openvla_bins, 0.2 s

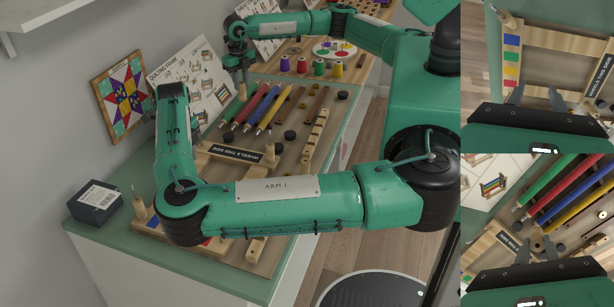R 40 -247 1372, 11 78 61, 82 -42 39, 28. L -121 24 1073, 11 79 61, 45 -59 67, 50. Base. Camera 1677, -10 -78 -61

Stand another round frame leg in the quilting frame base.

91 141 107 128 127 128 43 128 128 128 128 128 128 116 128 128 128
